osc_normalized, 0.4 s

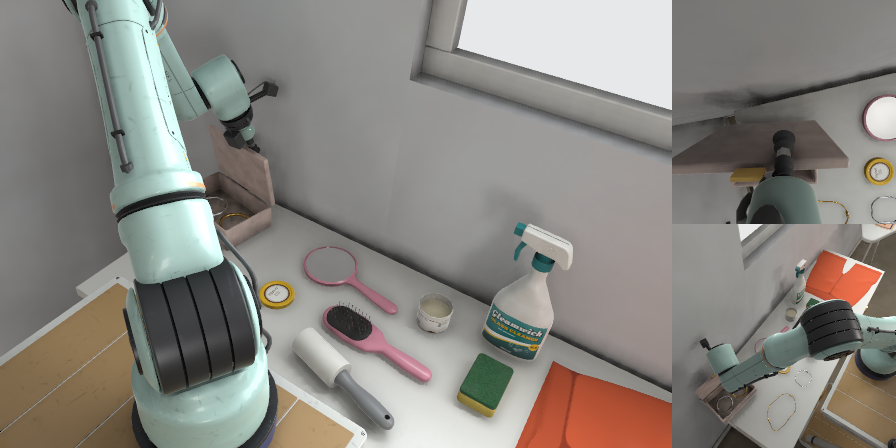R 781 301 168, 39 -6 -92, -1 -100 6, 40. Camera 16 -364 814, 66 39 -64, 55 -83 6

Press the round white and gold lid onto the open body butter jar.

[-0.366, 0.065, -0.098, 0.032, 0.238, 0.004, -1.00]
